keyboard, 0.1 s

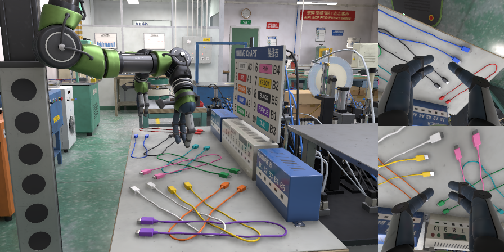R -13 251 932, -1 100 0, -38 0 92, 28, tips 0 -23 145, 12 22 146, -12 22 146. L -208 250 1392, 0 100 0, -39 0 92, 27, tips 0 23 146, 12 -22 147, -12 -22 147. Base. Camera 383, 0 22 98, 100 0 0

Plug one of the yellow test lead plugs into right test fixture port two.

B 13 -10 -3.0
